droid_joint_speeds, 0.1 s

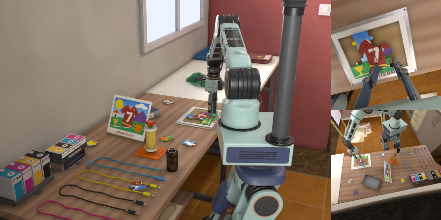R joints 86 62 1 70 -2 48 -63, 82 -611 34, 0 1 -100, -36 -93 -1, 47. Torso joints 412. Base. Camera 219 1253 795, 5 -93 -37, -100 -5 -1

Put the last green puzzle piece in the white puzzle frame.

[0.01, -0.02, 0.01, 0.04, -0.01, -0.01, -0.04, 0.69, 0.000, 0.000, 0.000, 0.00]
